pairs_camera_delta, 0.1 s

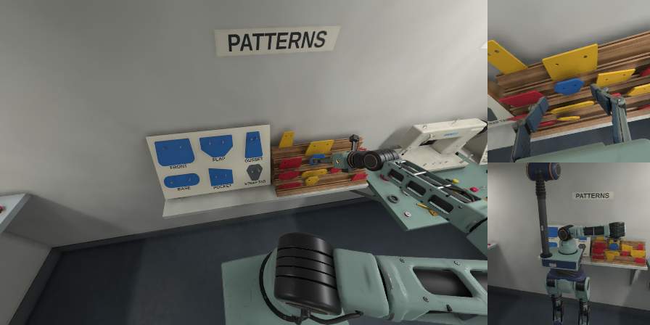R 391 -15 789, -13 -2 99, 98 -13 13, 99. Base. Head -10 48. Camera 772, 0 -67 -74

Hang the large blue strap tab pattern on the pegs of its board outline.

position x=-1 y=-1 z=+14 rotation rx=+0.3 ry=+0.7 rz=+0.2 | base forward=+0 left=+0 turn_left=+0.0
